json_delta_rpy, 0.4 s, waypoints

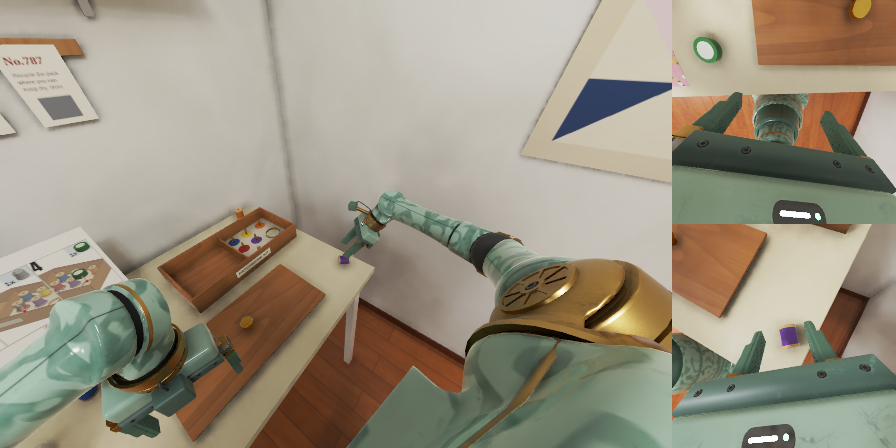R 517 -431 77, 37 48 -79, 79 -61 0, 56. L 348 38 191, 0 0 -100, 0 -100 0, 110. Base. Head -40 39. Camera 130 -56 611, 59 -50 -63, -65 -76 0

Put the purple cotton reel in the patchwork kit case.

{"right": {"position": {"x": 4.0, "y": 1.4, "z": -62.1}, "rotation": {"roll": 0.0, "pitch": 0.1, "yaw": 0.9}}, "left": {"position": {"x": 0.0, "y": 0.2, "z": 0.0}}}
